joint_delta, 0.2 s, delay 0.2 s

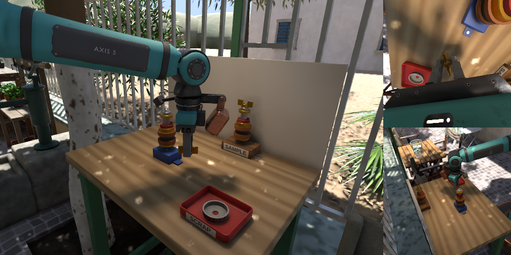R joints 1 -4 105 0 78 33, 617 -6 86, 0 0 -100, 55 84 0, 23. Camera 369 -516 366, 42 84 -35, 90 -45 2

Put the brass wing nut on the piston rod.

R459495412500595540490
